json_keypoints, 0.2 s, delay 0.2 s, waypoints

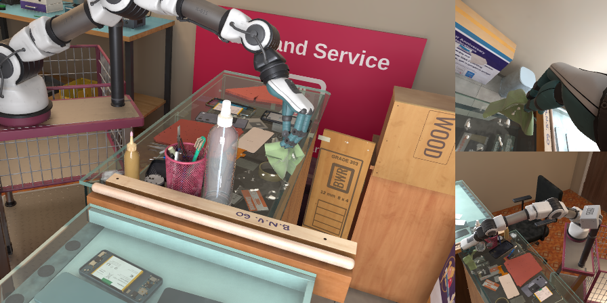R 935 429 1034, 15 -17 -97, 87 48 5, 0, tips 15 41 126, 21 53 126, 4 49 127, -13 47 121. Camera 1604 -86 1441, -77 42 -48, 43 90 10
{"arm": {"points": [917.0, 449.4, 1150.7, 926.4, 424.4, 1033.3, 943.8, 434.1, 1034.4], "thumb": [14.9, 40.7, 126.1], "index": [21.5, 52.7, 126.4], "middle": [3.9, 48.7, 126.7], "ring": [-12.6, 46.8, 121.4]}}

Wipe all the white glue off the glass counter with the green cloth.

{"arm": {"points": [916.8, 449.7, 1150.7, 926.2, 424.7, 1033.3, 943.7, 434.4, 1034.3], "thumb": [16.2, 55.9, 121.3], "index": [20.4, 41.1, 122.3], "middle": [4.8, 43.8, 124.2], "ring": [-12.5, 46.5, 121.2]}}
